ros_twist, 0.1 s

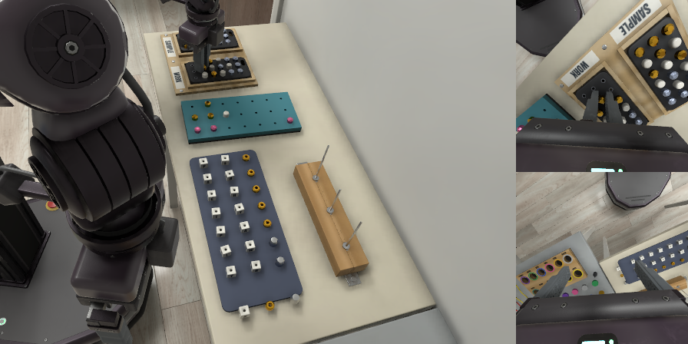R 406 -325 258, 0 0 -100, 0 100 0, 110. L 377 285 38, 0 0 -100, 40 92 0, 11. Base. Camera 496 -490 693, 4 60 -80, 99 8 12

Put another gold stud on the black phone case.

right_twist: {linear: {x: -0.003, y: -0.001, z: 0.001}, angular: {x: 0.00, y: 0.00, z: 0.00}}
right_gripper: {position: 0.110}
left_twist: {linear: {x: -0.004, y: 0.001, z: -0.015}, angular: {x: 0.00, y: 0.00, z: 0.00}}
left_gripper: {position: 0.000}
cmd_vel: {linear: {x: 0.000, y: 0.000}, angular: {z: 0.00}}
